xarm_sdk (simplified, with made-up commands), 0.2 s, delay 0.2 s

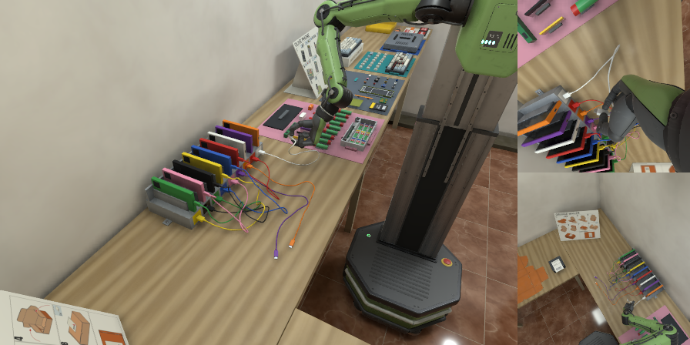R 249 -509 143, 45 -84 -29, -1 32 -95, 2, tips 17 34 107, 19 57 109, 7 45 63, -10 43 56. Base. Camera 1167 -134 789, -68 -37 -63, -46 89 -2
arm.set_servo_cartesian([249.1, -509.3, 142.8, -107.2, 7.8, -154.0])
arm.set_gripper_position(14)
arm.move_thumb(17.1, 34.3, 106.6)
arm.move_index(18.7, 56.7, 108.8)
arm.move_middle(6.6, 45.0, 62.9)
arm.move_ring(-9.8, 43.4, 56.1)
base.move(0.0, 0.0, 0.0)

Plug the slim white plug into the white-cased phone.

arm.set_servo_cartesian([311.5, -558.3, 127.5, -104.9, 1.5, -130.2])
arm.set_gripper_position(1)
arm.move_thumb(18.2, 42.3, 103.2)
arm.move_index(19.8, 48.7, 104.4)
arm.move_middle(6.6, 44.3, 63.4)
arm.move_ring(-9.8, 43.1, 56.4)
